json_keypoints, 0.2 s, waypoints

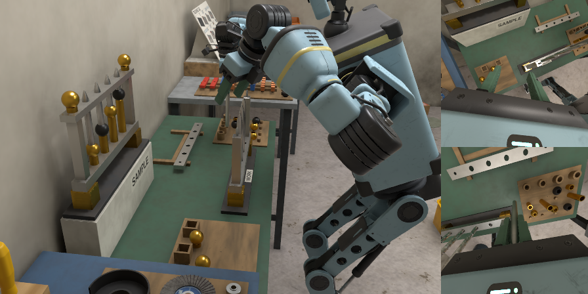R 455 -196 235, 0 -1 -100, 1 -100 1, 16. L 381 339 395, 41 -29 -87, -57 -82 1, 56. Base. Camera 264 1279 718, 13 -89 -44, -99 -15 0
{"right": {"points": [455.3, -194.9, 354.7, 455.2, -177.9, 234.6, 455.6, -213.4, 234.8]}, "left": {"points": [331.4, 373.6, 499.0, 359.0, 307.7, 395.4, 402.2, 370.2, 395.0]}, "base": [0.0, 0.0, 0.000]}

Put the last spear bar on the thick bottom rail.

{"right": {"points": [435.2, -148.3, 358.8, 435.2, -138.3, 238.8, 435.4, -158.3, 238.8]}, "left": {"points": [331.2, 373.5, 499.5, 358.9, 307.7, 395.8, 402.1, 370.1, 395.5]}, "base": [0.0, 0.1, 0.000]}
